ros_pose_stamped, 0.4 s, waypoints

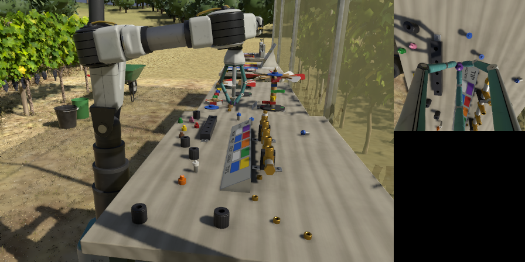R 499 83 105, 0 0 -100, 82 -57 0, 17, tips 0 -15 199, 12 7 200, -13 8 199. Base. Camera 328 -1156 387, 2 95 -31, 100 -2 0
pose: {position: {x: 0.4992, y: 0.0830, z: 0.1046}, orientation: {x: -0.887, y: -0.462, z: 0.000, w: 0.003}}
gripper: {position: 0.0170}
thumb: {thumb_x: 0.0000, thumb_y: -0.0151, thumb_z: 0.1989}
index: {index_x: 0.0124, index_y: 0.0074, index_z: 0.1996}
middle: {middle_x: -0.0132, middle_y: 0.0075, middle_z: 0.1992}
base: {forward: 0.0000, left: 0.0000, turn_left: 0.000}

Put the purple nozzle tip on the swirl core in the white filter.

pose: {position: {x: 0.5690, y: -0.0269, z: 0.1333}, orientation: {x: -0.895, y: -0.446, z: -0.001, w: 0.000}}
gripper: {position: 0.0015}
thumb: {thumb_x: 0.0000, thumb_y: -0.0109, thumb_z: 0.1979}
index: {index_x: 0.0058, index_y: 0.0027, index_z: 0.1974}
middle: {middle_x: -0.0073, middle_y: 0.0043, middle_z: 0.1971}
